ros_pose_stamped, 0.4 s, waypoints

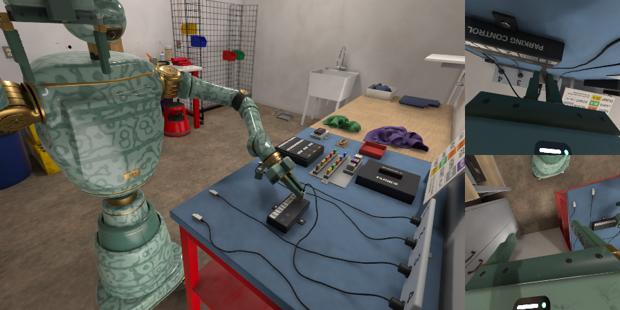R 379 -160 454, -1 0 -100, 0 100 0, 110. L 653 327 60, 85 1 -53, -1 100 -1, 14. Camera 882 -292 530, -57 66 -48, 74 67 4
right_pose: {position: {x: 0.3795, y: -0.1598, z: 0.4543}, orientation: {x: 0.000, y: -1.000, z: 0.001, w: 0.003}}
right_gripper: {position: 0.1100}
left_pose: {position: {x: 0.6527, y: 0.3272, z: 0.0596}, orientation: {x: -0.007, y: 0.875, z: 0.000, w: 0.485}}
left_gripper: {position: 0.0138}

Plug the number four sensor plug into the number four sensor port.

right_pose: {position: {x: 0.3794, y: -0.1599, z: 0.4543}, orientation: {x: 0.000, y: -1.000, z: 0.001, w: 0.003}}
left_pose: {position: {x: 0.6517, y: 0.3270, z: 0.0471}, orientation: {x: -0.006, y: 0.875, z: 0.001, w: 0.485}}
left_gripper: {position: 0.0000}
